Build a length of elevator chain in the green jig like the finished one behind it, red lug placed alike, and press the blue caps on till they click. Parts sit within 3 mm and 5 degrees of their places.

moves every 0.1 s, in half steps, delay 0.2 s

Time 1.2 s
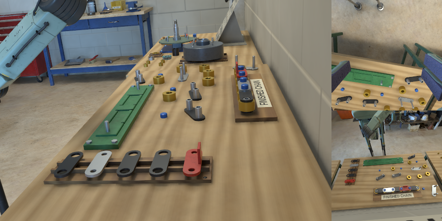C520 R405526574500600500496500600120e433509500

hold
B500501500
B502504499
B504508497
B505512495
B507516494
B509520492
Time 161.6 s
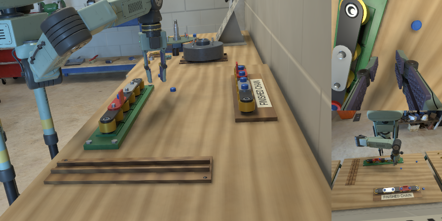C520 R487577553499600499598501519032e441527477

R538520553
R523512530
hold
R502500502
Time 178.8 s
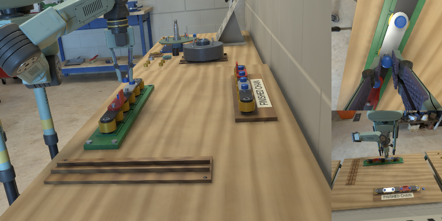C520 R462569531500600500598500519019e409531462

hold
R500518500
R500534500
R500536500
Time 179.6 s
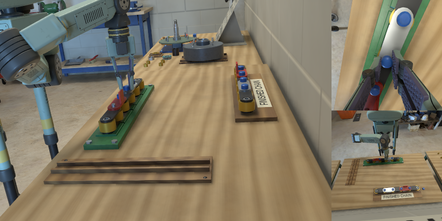C520 R462576531500600500598500519019e409534461

hold
R500502500500500500510
R500502500500500500507
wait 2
R500492500
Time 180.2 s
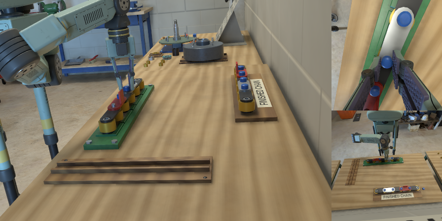C520 R462576531500600500598500519024e408534461

R500480500
R500476500
hold
R500496500
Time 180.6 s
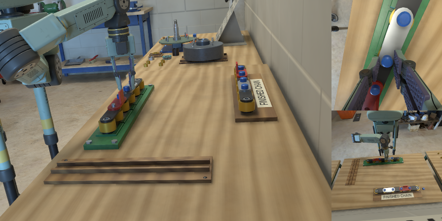C520 R462574531500600500598500519026e408533461

hold
hold
R500500500500500500474
hold
hold
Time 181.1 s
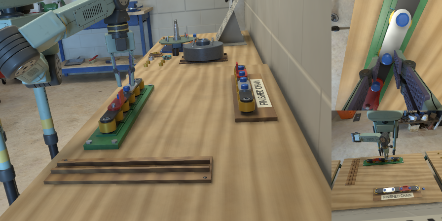C520 R462572531500600500598500519026e409532461

hold
hold
hold
hold
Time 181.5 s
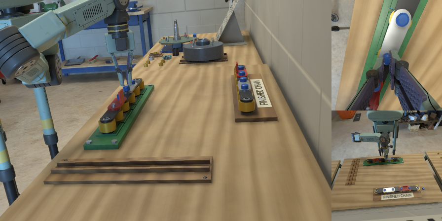C520 R462572531500600500598500519001e409532461

hold
R500506500
R500516500
R500524500
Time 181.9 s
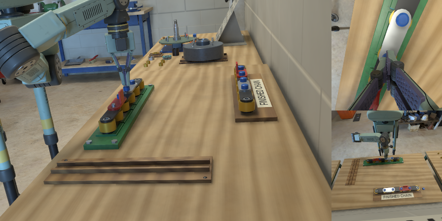C520 R462572531500600500598500519000e409532461

R500526500
R500530500
hold
R502502500500500500500
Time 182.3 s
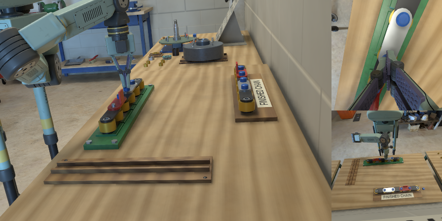C520 R462574531501600500598499519000e409534461

hold
hold
hold
hold
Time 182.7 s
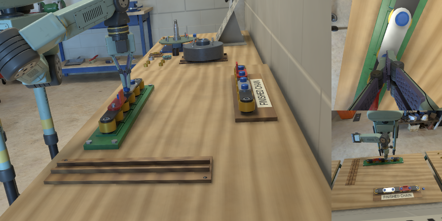C520 R462574531501600500598499519000e408534461

R498498500500500502500
R496494501499500504500
hold
hold
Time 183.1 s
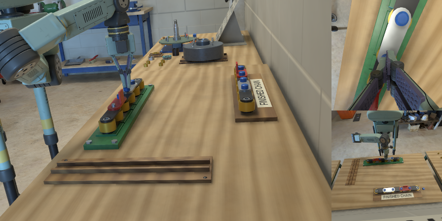C520 R462574531501600500598499519000e408534461

hold
R500500500500500500527
hold
hold
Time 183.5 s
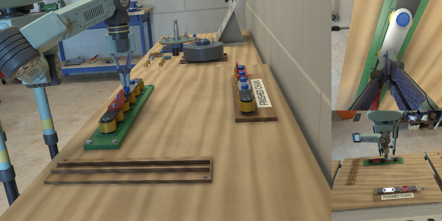C520 R462573531499600500598501519000e409533461

hold
hold
hold
hold
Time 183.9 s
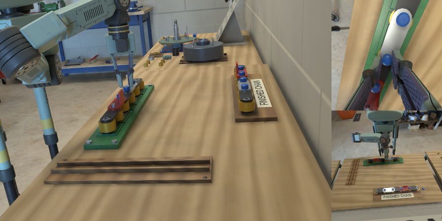C520 R462573531499600500598501519023e409533461

R500510500
R498520500
R498518500
hold
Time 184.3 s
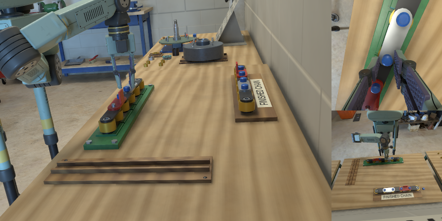C520 R462575531499600500598501519027e409534461

hold
hold
R502500500500498500473
hold
R500500500
